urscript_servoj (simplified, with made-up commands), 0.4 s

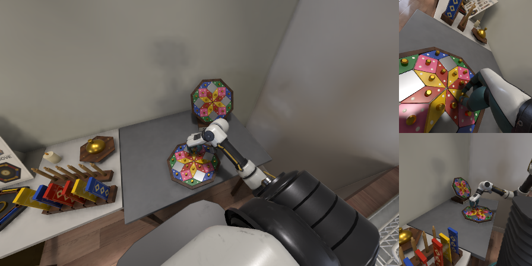R joints 1 29 118 54 -81 -35, 410 -245 817, 2 2 -100, 62 79 3, 2, tips 15 34 124, 16 57 126, 6 45 62, -10 43 56, -22 42 51. Torso joints 338. Base. Camera 77 -48 1435, 53 -37 -76, -55 -84 2
servoj([0.0231, 0.4991, 2.0547, 0.9410, -1.4193, -0.6129])
rq_move(250)
set_thumb([0.015, 0.034, 0.124])
set_index([0.016, 0.057, 0.126])
set_middle([0.006, 0.045, 0.062])
set_ring([-0.010, 0.043, 0.056])
set_little([-0.022, 0.042, 0.051])
set_torso([0.338])
set_base([0.000, 0.000, 0.0000])

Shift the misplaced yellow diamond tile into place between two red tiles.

servoj([0.0271, 0.5040, 2.0622, 0.9446, -1.4251, -0.6037])
rq_move(212)
set_thumb([0.015, 0.022, 0.124])
set_index([0.015, 0.070, 0.125])
set_middle([0.006, 0.045, 0.064])
set_ring([-0.010, 0.042, 0.058])
set_little([-0.022, 0.041, 0.052])
set_base([0.000, 0.000, -0.0003])
